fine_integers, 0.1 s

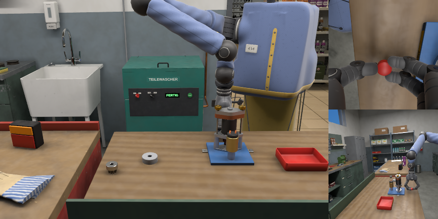R 553 -29 24, 0 0 -100, 87 50 0, 13, tips 0 -20 157, 15 17 159, -15 14 159. Base. Camera 1693 437 578, -78 -53 -34, -56 83 -2
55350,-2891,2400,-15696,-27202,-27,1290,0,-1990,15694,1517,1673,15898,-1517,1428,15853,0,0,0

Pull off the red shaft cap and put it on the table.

55414,-2928,1231,-15697,-27202,-27,0,0,182,14387,1517,-334,14799,-1517,-372,14852,16,-10,0
